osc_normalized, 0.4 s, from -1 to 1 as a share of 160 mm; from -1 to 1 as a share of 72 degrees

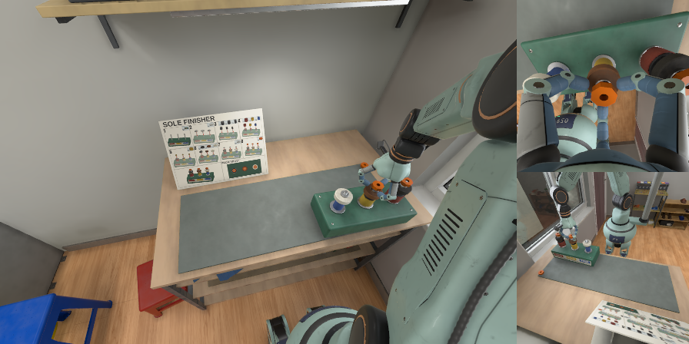R 349 -273 988, 0 0 -100, -65 -76 0, 43, tips 0 -30 133, 26 15 133, -26 14 133. Base. Camera 47 194 1534, 63 -13 -76, -21 -98 0

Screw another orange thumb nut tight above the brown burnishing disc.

[-0.004, -0.004, 0.003, -0.001, 0.001, 0.661, 0.39, 0.000, 0.000, 0.000, 0.000, 0.000, 0.000, 0.000, 0.000, 0.000, 0.000, 0.000, 0.000]
